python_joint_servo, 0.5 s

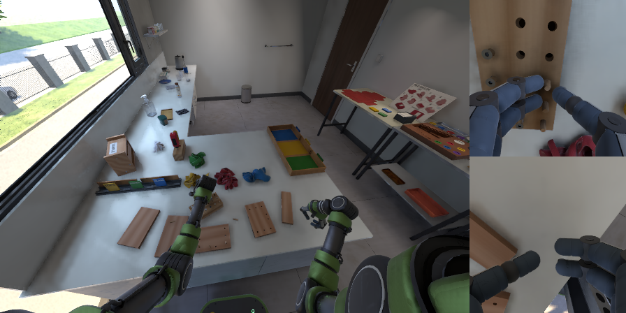R joints 40 3 104 37 -95 112, 434 -437 904, -3 -1 -100, -82 -58 3, 14, tips 0 -16 130, 12 15 130, -12 14 130. L joints -16 21 77 -29 -67 -131, 643 108 888, 3 -1 -100, 88 47 3, 9, tips 0 14 145, 12 -13 147, -12 -13 147. Torso joints 699. Base. Head -6 43. Camera 116 -10 1710, 72 -7 -69, -10 -99 0
right.servo_j([0.702, 0.046, 1.817, 0.649, -1.654, 1.952])
right.gripper.move(0.014)
right.move_thumb(0.000, -0.016, 0.130)
right.move_index(0.012, 0.015, 0.130)
right.move_middle(-0.012, 0.014, 0.130)
left.servo_j([-0.286, 0.359, 1.341, -0.513, -1.174, -2.286])
left.gripper.move(0.009)
left.move_thumb(0.000, 0.014, 0.145)
left.move_index(0.012, -0.013, 0.147)
left.move_middle(-0.012, -0.013, 0.147)
torso.move(0.699)
base.move(0.000, 0.000, 0.000)
head.move(-0.103, 0.756)

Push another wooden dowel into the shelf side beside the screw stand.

right.move_thumb(0.000, -0.016, 0.129)
right.move_index(0.012, 0.015, 0.131)
left.servo_j([-0.284, 0.359, 1.331, -0.514, -1.164, -2.281])
left.gripper.move(0.008)
left.move_thumb(0.000, 0.011, 0.146)
left.move_index(0.012, -0.010, 0.147)
left.move_middle(-0.012, -0.010, 0.147)
